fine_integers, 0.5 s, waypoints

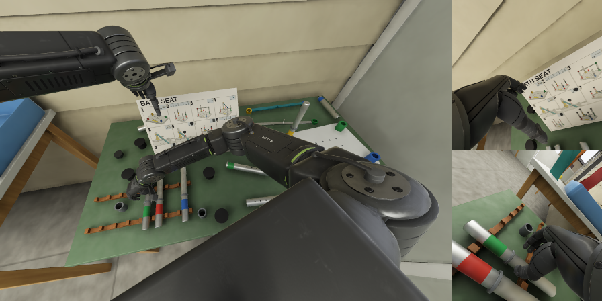R 439 154 56, 0 0 -100, 31 95 0, 36, tips 13 15 104, 17 64 105, 3 64 105, -11 64 102, -23 66 92. L 568 -30 343, 0 0 -100, -100 0 0, 81, tips 13 10 103, 18 -89 104, 3 -90 105, -11 -90 102, -24 -88 86. Base. Camera 117 -35 651, 49 -28 -82, -49 -87 0
43861,15362,5627,4943,30989,5,3577,1281,1535,10419,1749,6388,10498,297,6355,10546,-1070,6419,10228,-2319,6611,9190,56785,-2985,34331,22214,-22199,-40,8060,1266,1034,10330,1774,-8907,10424,333,-8957,10524,-1054,-9008,10211,-2367,-8790,8573,0,0,0

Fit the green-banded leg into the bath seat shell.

43833,15208,2535,4872,31006,9,3551,1289,1525,10419,1751,6458,10543,298,6352,10549,-1072,6372,10225,-2316,6598,9191,56734,-3038,34409,22216,-22211,-50,8060,1266,1034,10330,1774,-8907,10424,333,-8957,10524,-1054,-9008,10211,-2367,-8790,8573,-6,6,1
